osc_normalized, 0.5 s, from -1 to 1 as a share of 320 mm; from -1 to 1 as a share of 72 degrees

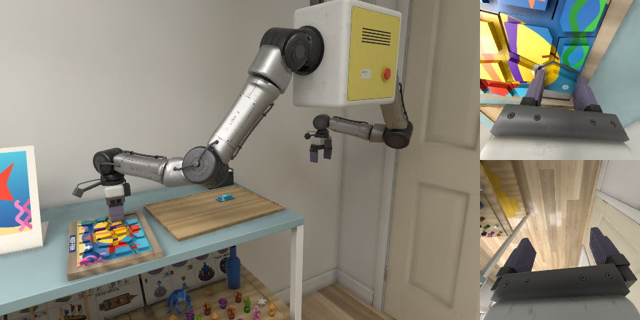R 338 -356 940, 0 0 -100, 0 -100 0, 94. L 418 596 899, 0 0 -100, 97 -25 0, 49. Base. Camera -565 893 1287, 75 -62 -23, -64 -77 -2

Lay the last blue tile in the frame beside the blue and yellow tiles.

[0.000, 0.000, 0.000, 0.000, 0.000, 0.000, -1.00, 0.002, 0.005, -0.023, 0.000, 0.000, 0.000, 0.05, 0.000, 0.000, 0.000]
